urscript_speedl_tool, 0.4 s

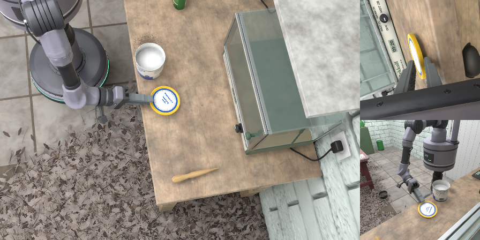R -2 1431 515, 92 38 10, -38 92 -4, 20. Camera 2338, 8 95 29, 100 -8 0

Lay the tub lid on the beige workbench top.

speedl(in_tool([0.002, -0.002, -0.026, 0.00, 0.00, 0.00]), a=5)
rq_move(117)
